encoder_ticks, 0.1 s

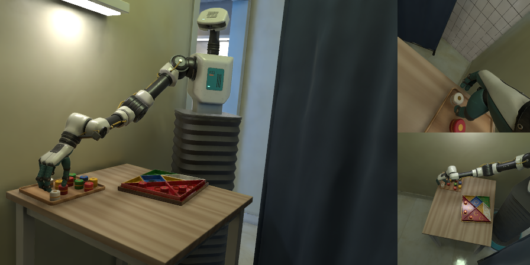R joints 27 40 48 23 -47 19, 482 -650 859, 0 0 -100, 77 -64 0, 46, tips 15 16 124, 23 78 125, 6 77 125, -10 40 66, -22 39 60. Torso joints 426. Base. Camera 1512 -455 1206, -96 26 -14, 25 96 9
2360,2498,2593,2311,1511,2267,46,15,16,124,23,78,125,6,77,125,-10,40,66,-22,39,60,426,0,0,2048

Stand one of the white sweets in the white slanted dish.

2370,2492,2564,2310,1530,2255,40,15,21,124,23,73,125,6,73,125,-10,40,66,-21,39,59,426,0,0,2048
